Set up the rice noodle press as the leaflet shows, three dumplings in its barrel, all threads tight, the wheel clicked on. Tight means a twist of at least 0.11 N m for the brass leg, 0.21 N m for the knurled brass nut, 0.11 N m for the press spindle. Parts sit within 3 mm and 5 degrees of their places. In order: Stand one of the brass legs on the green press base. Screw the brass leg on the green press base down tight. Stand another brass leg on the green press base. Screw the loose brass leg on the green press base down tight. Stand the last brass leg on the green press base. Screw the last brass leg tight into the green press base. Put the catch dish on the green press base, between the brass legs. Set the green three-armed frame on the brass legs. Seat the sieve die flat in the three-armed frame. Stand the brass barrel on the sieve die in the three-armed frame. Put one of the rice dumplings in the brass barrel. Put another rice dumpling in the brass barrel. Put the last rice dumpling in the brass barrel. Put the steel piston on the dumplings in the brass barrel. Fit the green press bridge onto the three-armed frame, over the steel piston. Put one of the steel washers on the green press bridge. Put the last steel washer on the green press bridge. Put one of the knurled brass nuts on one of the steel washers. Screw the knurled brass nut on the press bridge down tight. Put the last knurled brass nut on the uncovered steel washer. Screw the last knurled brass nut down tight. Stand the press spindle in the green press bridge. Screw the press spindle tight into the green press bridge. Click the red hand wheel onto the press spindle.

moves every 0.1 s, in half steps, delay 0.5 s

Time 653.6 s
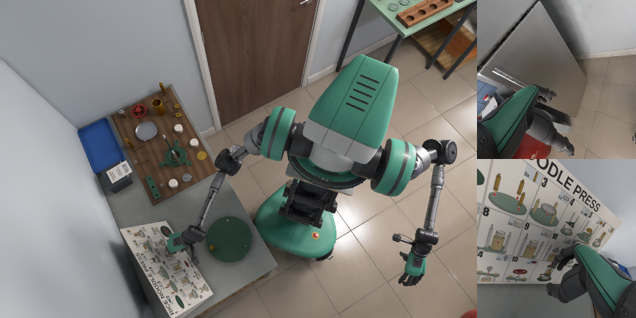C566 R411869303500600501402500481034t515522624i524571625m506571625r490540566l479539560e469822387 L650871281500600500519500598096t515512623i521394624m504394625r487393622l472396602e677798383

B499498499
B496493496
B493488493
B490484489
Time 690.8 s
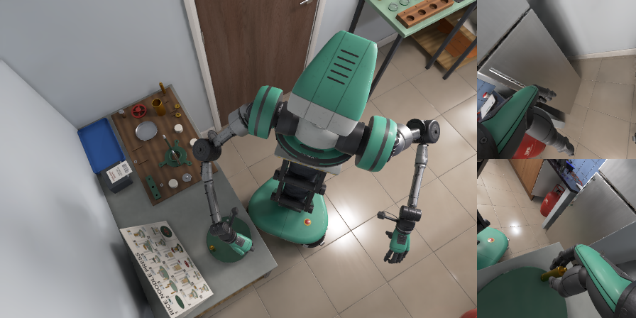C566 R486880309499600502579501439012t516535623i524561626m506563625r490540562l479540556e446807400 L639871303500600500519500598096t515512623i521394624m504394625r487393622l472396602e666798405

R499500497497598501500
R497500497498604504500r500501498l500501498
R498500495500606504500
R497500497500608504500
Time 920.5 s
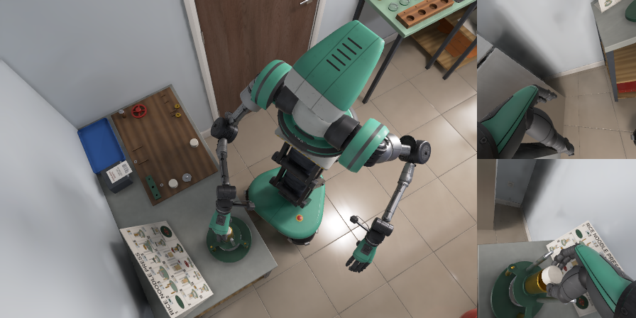C566 R466836317500600500470500405034t515521624i524571625m506571625r490542558l479541553e465814422 L601871295500600500552500585096t515512623i521399626m504394626r487393622l472396602e656805387

R499518502
R499516502
R500512500
R500508500
hold
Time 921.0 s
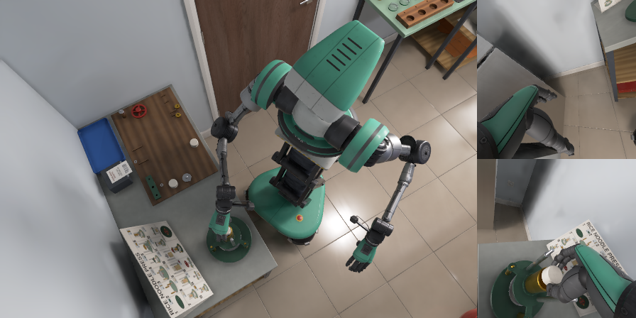C566 R466839318500600500470500405034t515521624i524571625m506571625r490542558l479541553e465815423 L601871295500600500552500585096t515512623i521399626m504394626r487393622l472396602e656805387

R499502502t501504500m500498500
R500502500t500501500i500499500m500499500
R500502500t500499500i500501500m500501500
Rt500499500i500502500m500501500
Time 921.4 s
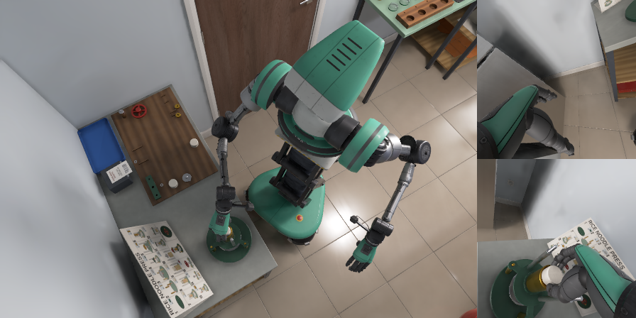C566 R466842318500600500470500405035t515521624i524571625m506571625r490542558l479541553e466816424 L601871295500600500552500585096t515512623i521399626m504394626r487393622l472396602e656805387

Rt500498500i500502500m500502500
Rt500498500i500503500m500503500
Rt500494500i500507500m500508500r500500502l500500502
Rt500494500i500507500l500498503
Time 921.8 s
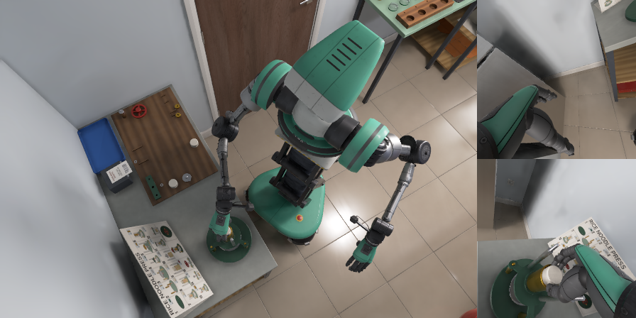C566 R466843318500600500470500405036t515521625i524571625m506571626r490542558l479541553e466816424 L601871295500600500552500585096t515512623i521399626m504394626r487393622l472396602e656805387

Rl501498503
Rr500500502l501498503
Rl500500502
Rr500500502l500500502
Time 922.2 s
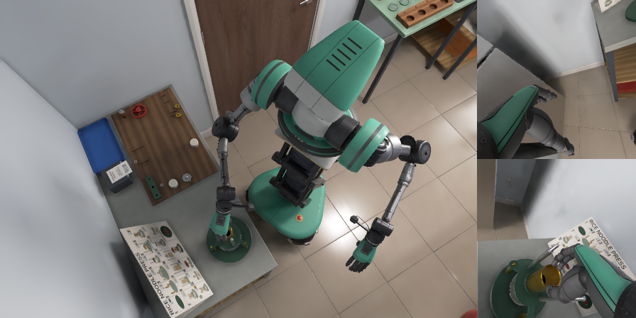C566 R466843318500600500470500405041t514519624i524574625m506574626r490542558l479541553e466816424 L601871295500600500552500585096t515512623i521399626m504394626r487393622l472396602e656805387

Rr500500502
Rl500500502
Rr500500502
hold
Rr500499501
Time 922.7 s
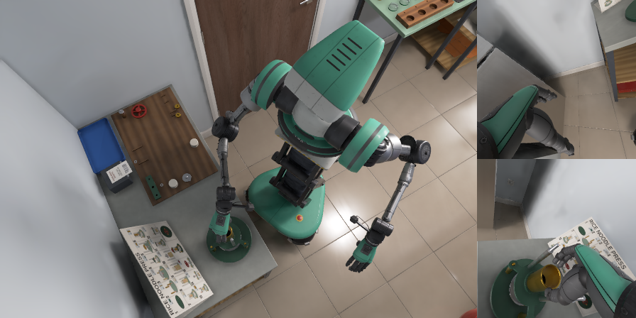C566 R466843318500600500470500405052t514513624i524580625m506580626r490542562l479539558e466816424 L601871295500600500552500585096t515512623i521399626m504394626r487393622l472396602e656805387

Rr500499501
hold
R500494500t501496500i500504500m500504499r500499501
R500482500
R498468506500502500500
R495454513500504500500t500499500
R493442523500508500500
R487434536500514500500
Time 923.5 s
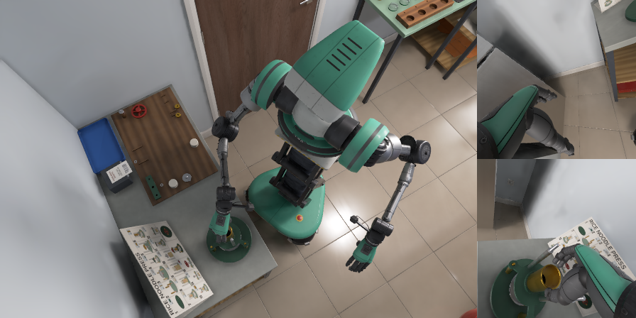C566 R466842318500600500470500405053t515512624i524581625m506581626r490541565l478539560e466816424 L601871295500600500552500585096t515512623i521399626m504394626r487393622l472396602e656805387

R480438552500518500500
R474448567501522498500
R469468580503528499500
R466488588502530501500
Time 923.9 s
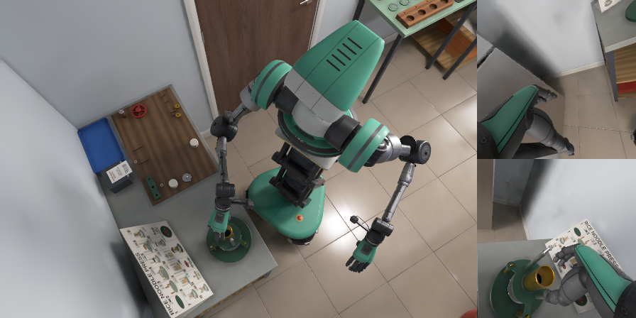C566 R465833321500600500467500406060t515509624i524584625m506584625r490540566l478539560e464814424 L601871295500600500552500585096t515512623i521399626m504394626r487393622l472396602e656805387

R464506591500532500500e489502578
R464520591501532498500
R466534592503530499500
R467544590502530501500
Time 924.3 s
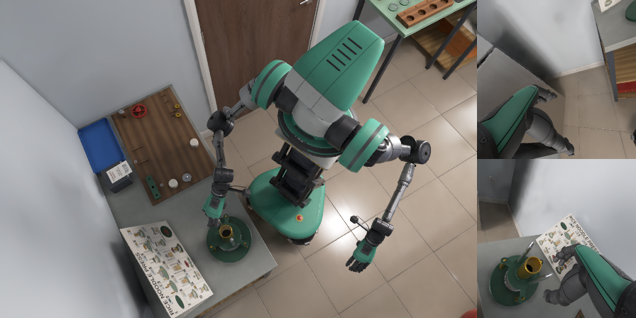C566 R459822335500600499451499413060t515509624i524584625m506584625r490540566l478539560e460813432 L601871295500600500552500585096t515512623i521399626m504394626r487393622l472396602e656805387

R468550588502530501500
R467554586503530499500
R467554584503530499500
R469554585502528501500
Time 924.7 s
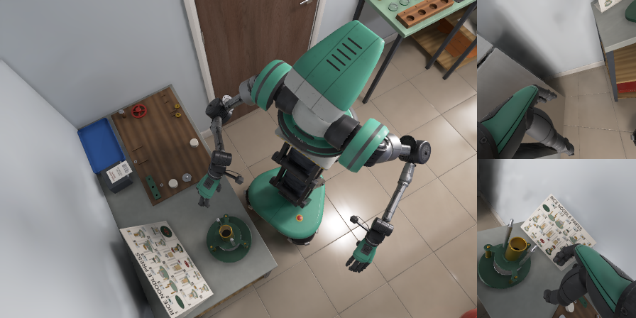C566 R452826355500600499432499426060t515509624i524584625m506584625r490540566l478539560e459814450 L601871295500600500552500585096t515512623i521399626m504394626r487393622l472396602e656805387

R468554587502528501500
R468552587500528500500
R469552585500530500500
R469552585502530501500
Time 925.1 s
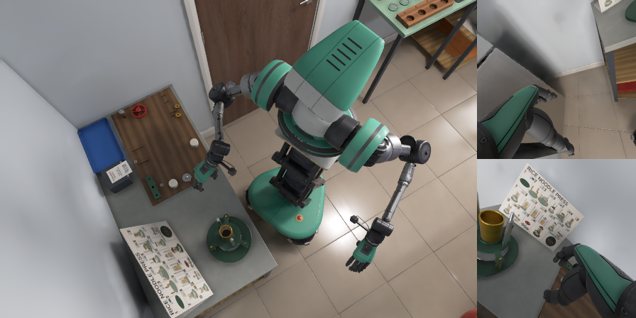C566 R444837373500600499417500444060t515509624i524584625m506584625r490540566l478539560e463812470 L601871295500600500552500585096t515512623i521399626m504394626r487393622l472396602e656805387

R467554584502528501500
R467554584502528501500
R469552585502530501500
R469552585500530500500
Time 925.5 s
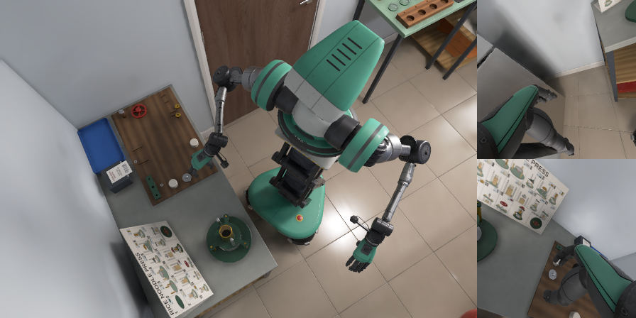C566 R437849392500600499407500463060t515509624i524584625m506584625r490540566l478539560e468805487 L601871295500600500552500585096t515512623i521399626m504394626r487393622l472396602e656805387

R469554585500528500500
R469554585502528501500e537502520
R468552582502530501500e531504513
R468552582502530501500e530508510
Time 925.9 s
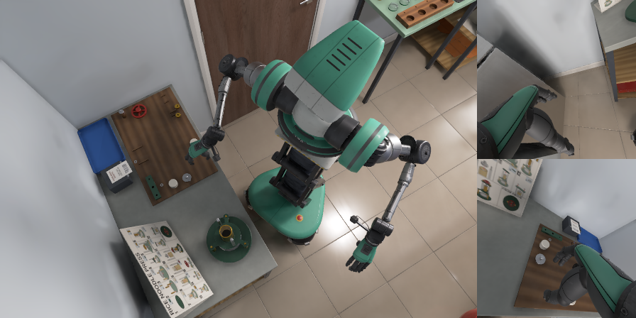C566 R430861410500600500401500484060t515509624i524584625m506584625r490540566l478539560e476802497 L601871295500600500552500585096t515512623i521399626m504394626r487393622l472396602e656805387

R470548577501526503500e527510507
R477544566500522500500e521510502
R481534551500518500500e513510499
R485524535502514501500e508508497
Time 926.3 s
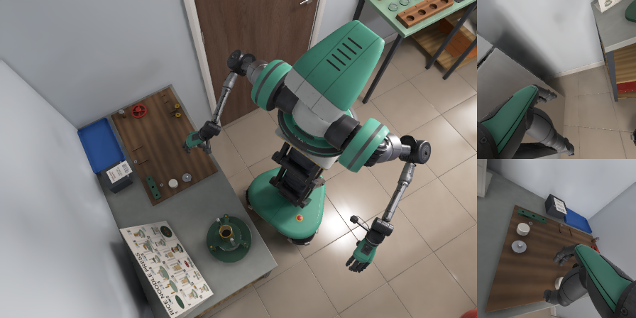C566 R423872429501600500400501506060t515509624i524584625m506584625r490540566l478539560e485802502 L601871295500600500552500585096t515512623i521399626m504394626r487393622l472396602e656805387

R493516521502508501500e505506498
R497506507
hold
hold
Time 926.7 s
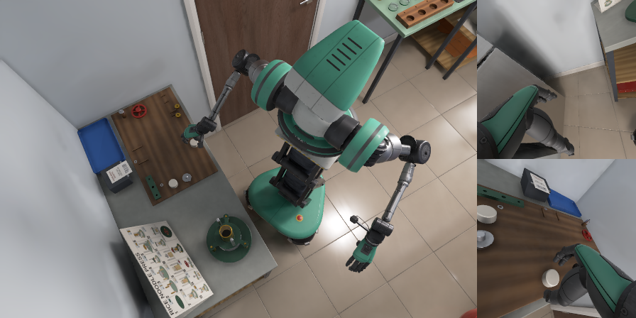C566 R418882443501600499403501524060t515509624i524584625m506584625r490540566l478539560e489804503 L601871295500600500552500585096t515512623i521399626m504394626r487393622l472396602e656805387

hold
hold
hold
hold
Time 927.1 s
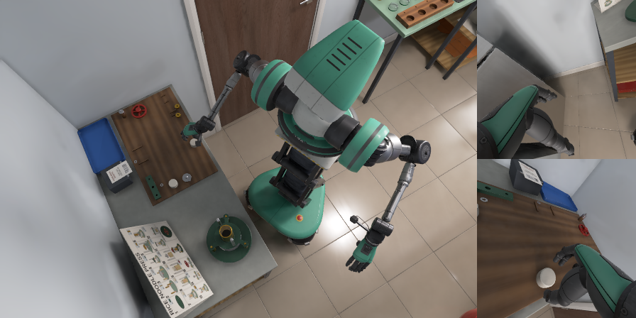C566 R417884446500600500404500527060t515509624i524584625m506584625r490540566l478539560e490805502 L601871295500600500552500585096t515512623i521399626m504394626r487393622l472396602e656805387

R500506500
R500516500
R500526500
R501530503t500503500i500497500m500498500
R499526502i500498500m500499500
R502520501t500508500i499496500m500497500r500500498l501501498
R500510500t500501500i500499500m501500500r499500500l501500500
Rt500504500i500497500m500497500r500500499l500500499
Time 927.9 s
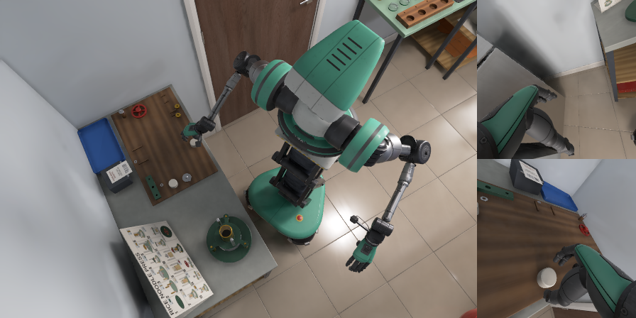C566 R416886446500600500404500527060t515509624i524584625m506584625r490540566l478539560e490807501 L601871295500600500552500585096t515512623i521399626m504394626r487393622l472396602e656805387

Rt500498500i501500500m500499500r500500501l500500501
Rt500502500i500497500m500498500
Rt500504500i500495500m500495500
hold
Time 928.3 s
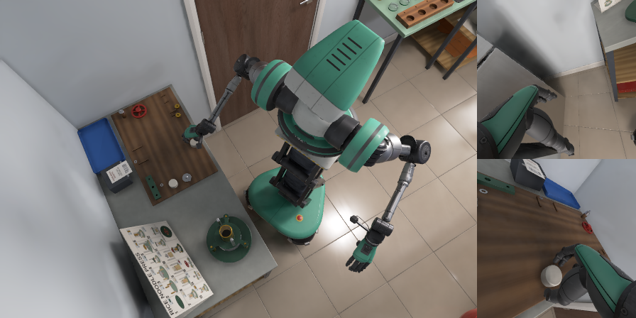C566 R417892446500600500404500527052t515514625i524581625m506582625r490540565l479539559e490809500 L601871295500600500552500585096t515512623i521399626m504394626r487393622l472396602e656805387

Rt500504500i500495500m500495500
Rt500504500i500495500m500496500
Rt500504500i500495500m500496500
Rt500499500i499500500m500496501
Rm500496501
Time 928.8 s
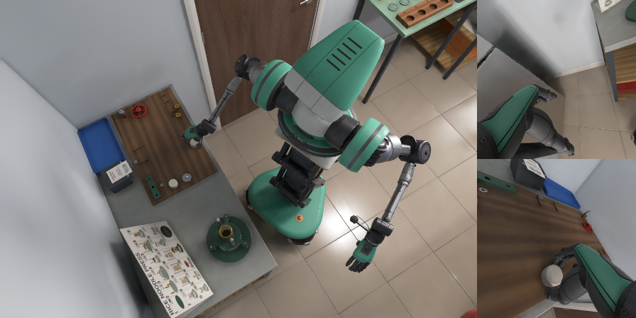C566 R416892446500600500404500527046t515517625i524577625m506578625r490540566l479539559e490809500 L601871295500600500552500585096t515512623i521399626m504394626r487393622l472396602e656805387

Rt500505499i500497499m500499499
Rt500510498i500494499m500498498r500500498l500500498
Rt500507499i500496500m500500499r500500497
Rm500498499l501500497
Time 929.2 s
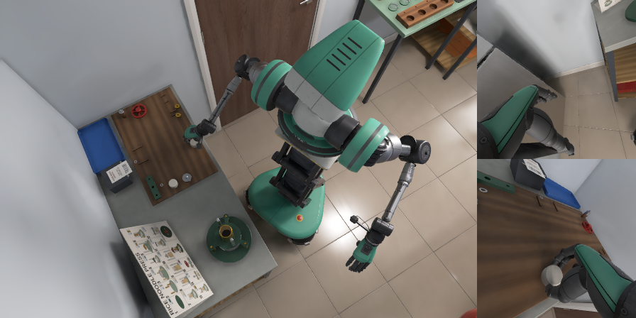C566 R416892446500600500404500527040t515518625i523574626m506572626r490540566l479539559e490809500 L601871295500600500552500585096t515512623i521399626m504394626r487393622l472396602e656805387

Ri499496499r500500497
Rt501506499i500495499m500497499r500500497l501501498
Rl500500498
hold
R500496500m500498500r500501498l500501498
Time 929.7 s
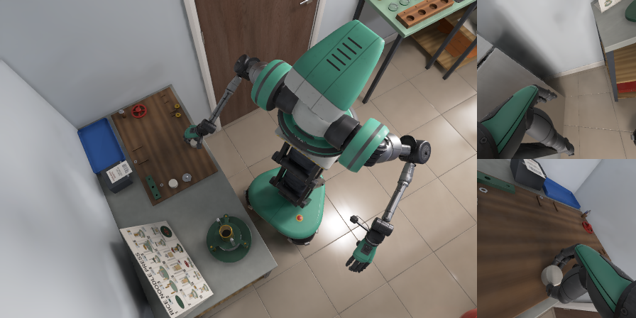C566 R416892446500600500404500527037t515520624i524573626m506573625r490540563l479539557e490809500 L601871295500600500552500585096t515512623i521399626m504394626r487393622l472396602e656805387

R501488498
R502476494500498500500
R505464483500494500500e491482511
R511454468500490500500e487480510
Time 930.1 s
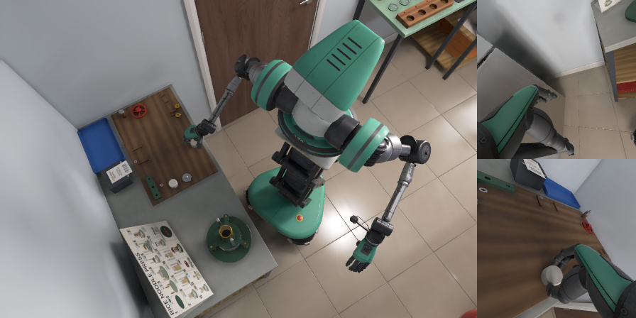C566 R416892446500600500404500527036t515521624i524571625m506572624r490540561l479539555e490809500 L601871295500600500552500585096t515512623i521399626m504394626r487393622l472396602e656805387

R519448449500484500500e486482507
R523442434500478500500e481484503
R530444423500474500500e475488498
R530444417500472500500i499496499r500501499e469490491
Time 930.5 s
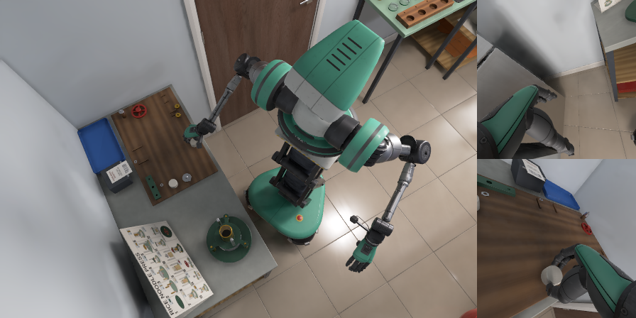C566 R417887444500600500403500525035t515521624i524571625m506571625r490541559l479541553e490807501 L601871295500600500552500585096t515512623i521399626m504394626r487393622l472396602e656805387

R532444413501470498500t501506499l500500499e463492485
R532444413499470497500t501507499e460492481
R533446414498470499500t501508499i499495499m500498500r499501498l500501499e458496476
R532444413500470500500l500501499e456500471
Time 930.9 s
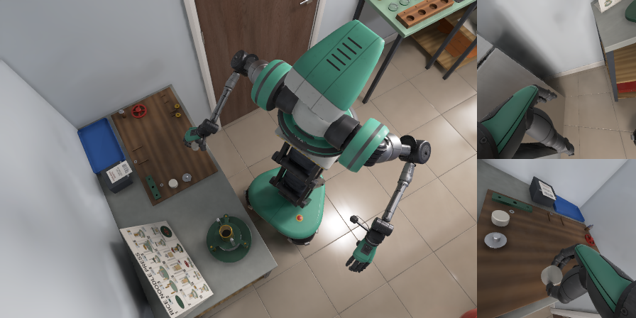C566 R422875431499600500400499510035t515521624i524571625m506571625r490541559l479541553e486803502 L601871295500600500552500585096t515512623i521399626m504394626r487393622l472396602e656805387

R531444415500470500500m500497499l500501499e457504463
R531444415498470499500i499494499m500497499r500501499l500500499
R532444413499472497500
R532444413501472498500
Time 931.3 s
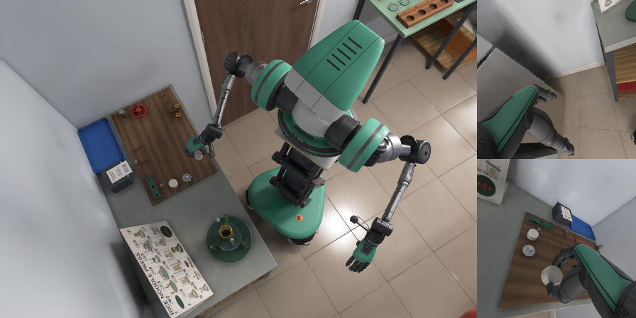C566 R430863412500600500401500487034t515522624i524571625m506571625r490542558l478541552e477802498 L601871295500600500552500585096t515512623i521399626m504394626r487393622l472396602e656805387

R532444413500470500500
R532444413498470499500
R532444413498470499500
R532444413498470499500
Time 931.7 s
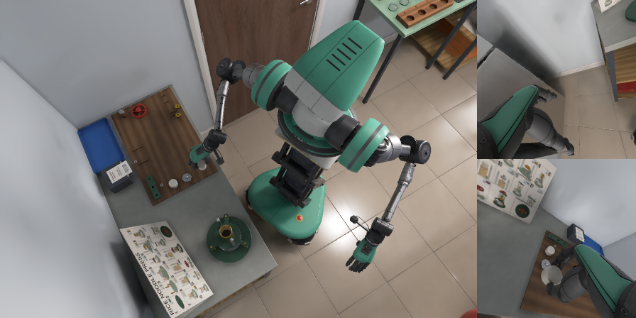C566 R437851394500600500406500465034t515522624i523570625m506570625r490543556l478542551e468805488 L601871295500600500552500585096t515512623i521399626m504394626r487393622l472396602e656805387

R533444414498472499500
R533444414498472499500
R532444413500470500500
R532448412500470500500
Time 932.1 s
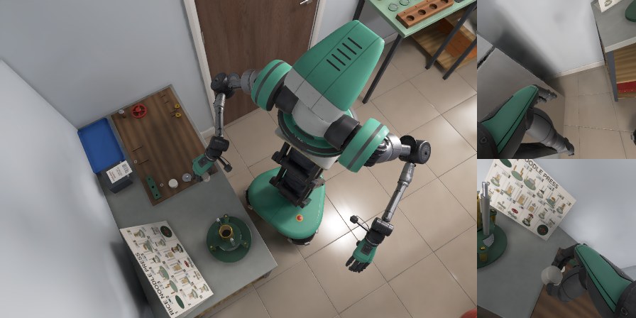C566 R444839375500600500416500445033t515522624i523570625m506570625r490543556l478542551e463811472 L601871295500600500552500585096t515512623i521399626m504394626r487393622l472396602e656805387

R533456410498470499500
R536466409498470499500
R536478407498468499500
R534492408498468499500e504482428
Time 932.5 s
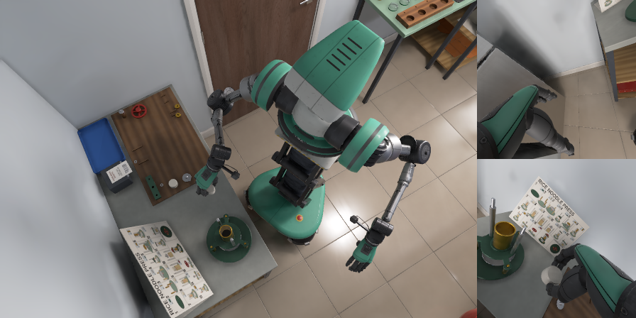C566 R451827356500600501431500428033t515522624i523570625m506570625r490543556l478542551e459814451 L601871295500600500552500585096t515512623i521399626m504394626r487393622l472396602e656805387

R530510417498470499500
R525526428498476499500
R520542448498482499500
R514554467498488499500
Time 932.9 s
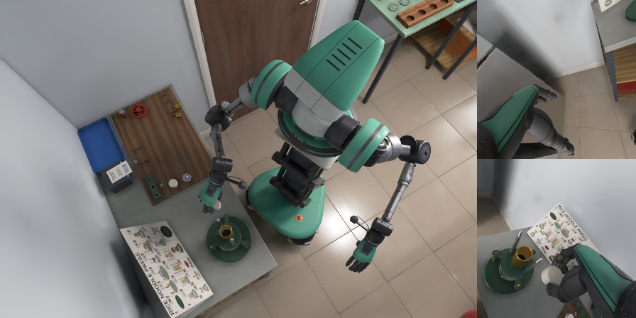C566 R459819336500600501450501413033t515522624i523570625m506570625r490543556l478542551e459812431 L601871295500600500552500585096t515512623i521399626m504394626r487393622l472396602e656805387

R506558485
R502556496498498499500t501508499i500495499m500499500
R497542501
R498530504
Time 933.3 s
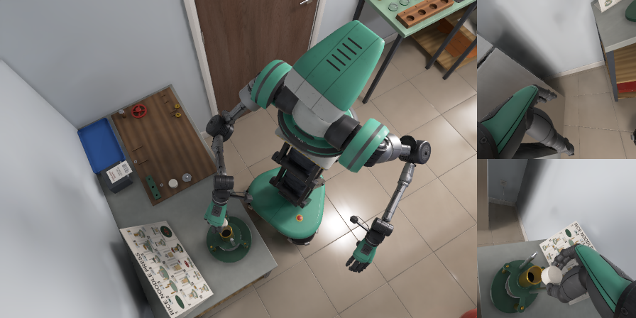C566 R465823320500600501468501405033t515522624i523570625m506570625r490543556l478542551e461810420 L601871295500600500552500585096t515512623i521399626m504394626r487393622l472396602e656805387

R499514502
R500504500
hold
hold
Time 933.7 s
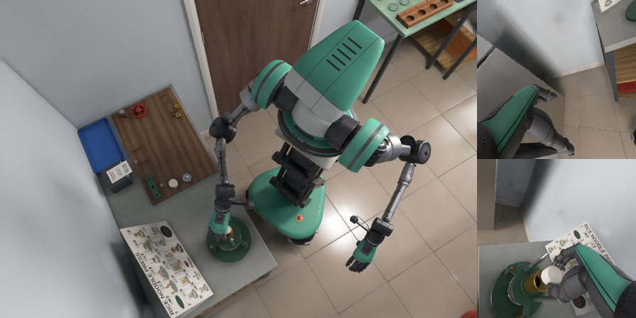C566 R466835318500600501470501404033t515522624i523570625m506570625r490543556l478542551e464813421 L601871295500600500552500585096t515512623i521399626m504394626r487393622l472396602e656805387

hold
hold
hold
hold
R500504500
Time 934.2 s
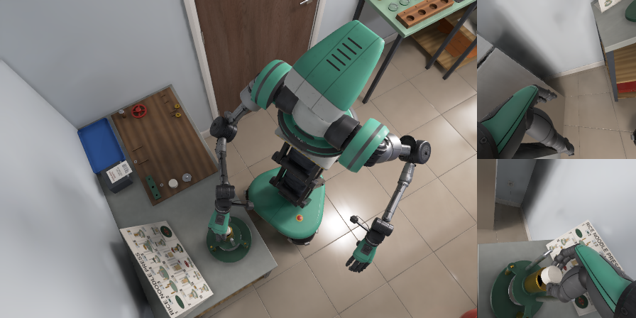C566 R466836318500600500470500405033t515523624i524570625m506570625r490543556l478542551e464814422 L601871295500600500552500585096t515512623i521399626m504394626r487393622l472396602e656805387

R502508501
R501512503
R499516502
R499518502
R500516500
R500510500
R500506500
R500504500
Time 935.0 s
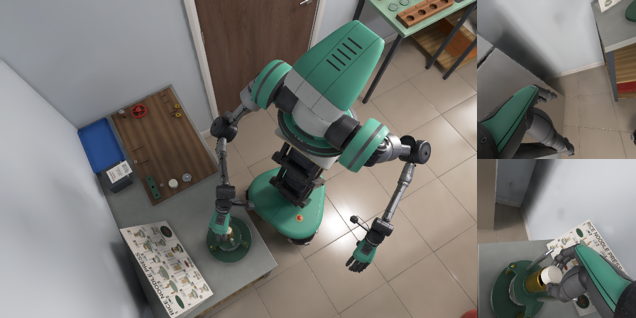C566 R466839318500600500470500405033t515523624i524570625m506571625r490543556l478542551e465815423 L601871295500600500552500585096t515512623i521399626m504394626r487393622l472396602e656805387

R500504500t500506499i499496499
R502502501t500502500i500499500m500499500
Rt500499500i500501500m500501500
Rt500499500i500501500m500502500
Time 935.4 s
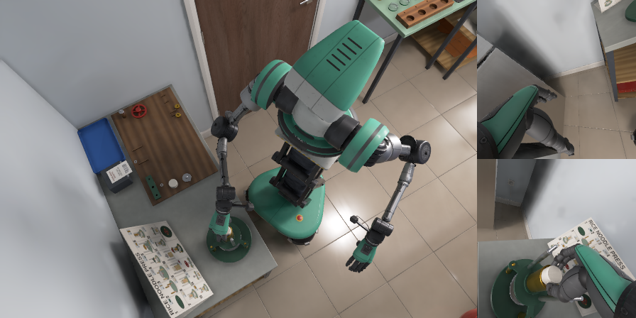C566 R466842318500600500470500405033t515523624i524570625m506571625r490543556l478542551e465815424 L601871295500600500552500585096t515512623i521399626m504394626r487393622l472396602e656805387

Rt500498500i500502500m500502500
Rt500498500i500502500m500503500
Rt500495500i500505500m500505500r500499501l500499501
Rt500493500i500507500m500507500r500500503l500500503
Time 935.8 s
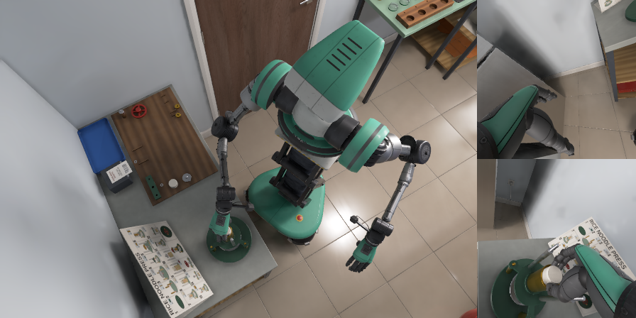C566 R466842318500600500470500405034t515522624i524571625m506571625r490543556l478542551e465816424 L601871295500600500552500585096t515512623i521399626m504394626r487393622l472396602e656805387

Ri500506500r500499504l500499504
Rr500499503l501497504
Rr500498506l501498504
Rl501499504
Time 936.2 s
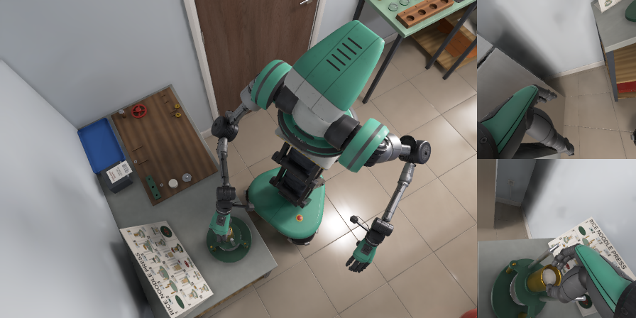C566 R466842318500600500470500405039t515520624i524573625m506574625r490543556l478542551e465816424 L601871295500600500552500585096t515512623i521399626m504394626r487393622l472396602e656805387

Rr500499504
hold
Rr500500501
Rr500500501l500500501
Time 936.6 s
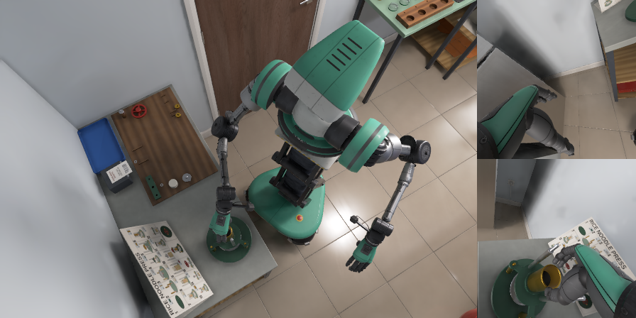C566 R466842318500600500470500405051t515514624i524580625m506580625r490542560l478539556e465816424 L601871295500600500552500585096t515512623i521399626m504394626r487393622l472396602e656805387

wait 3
R500488500t500496500i500505500m500504500
R500474500
R497458501m500504500
R494446504i500501500
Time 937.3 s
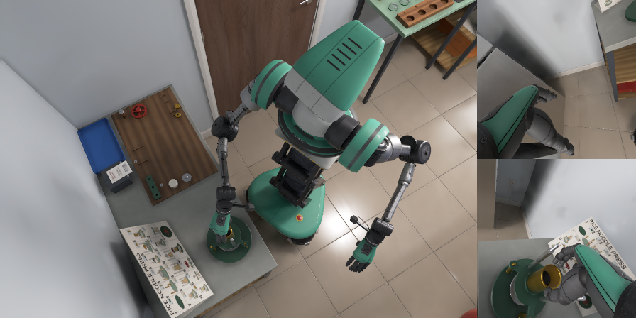C566 R466842318500600500470500405052t515513624i524580625m506580625r490541566l478539560e465816424 L601871295500600500552500585096t515512623i521399626m504394626r487393622l472396602e656805387

R483436515
R472434525
R457444541
R444464552500500500500
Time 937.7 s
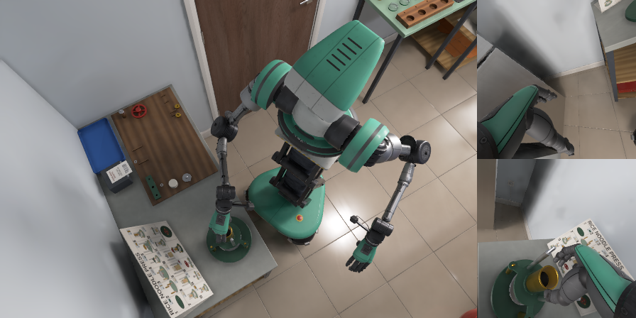C566 R466837318500600500470500405059t515510624i524584625m506584625r490541566l478539560e464814423 L601871295500600500552500585096t515512623i521399626m504394626r487393622l472396602e656805387

R435492564
R430516569
R431534567
R432550565
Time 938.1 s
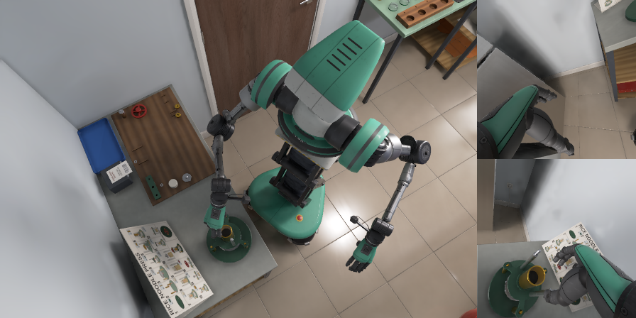C566 R460824324500600500470500405060t515509624i524584625m506584625r490541566l478539560e460810425 L601871295500600500552500585096t515512623i521399626m504394626r487393622l472396602e656805387

R435560564500498500500
R435566562
R436568560
R438568561
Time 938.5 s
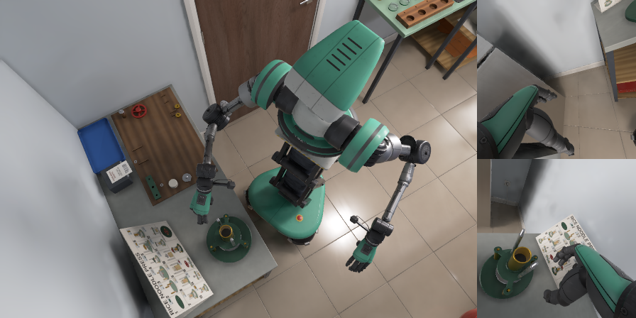C566 R445827338500600500471500404060t515509624i524584625m506584625r490541566l478539560e456810440 L601871295500600500552500585096t515512623i521399626m504394626r487393622l472396602e656805387

R437568563
R435568562
R438568561
R438566561
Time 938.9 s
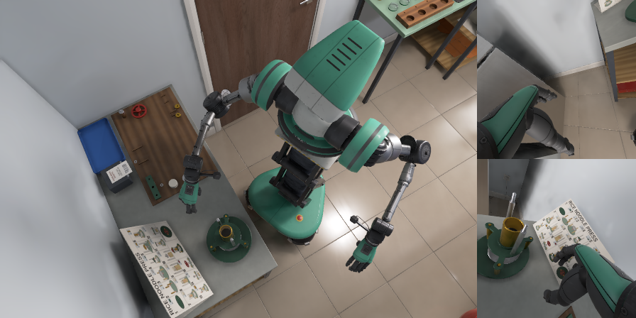C566 R431841351500600500472500404060t515509624i524584625m506584625r490541566l478539560e456810455 L601871295500600500552500585096t515512623i521399626m504394626r487393622l472396602e656805387

R437566563
R437568563501498503500
R437568563
R439566559
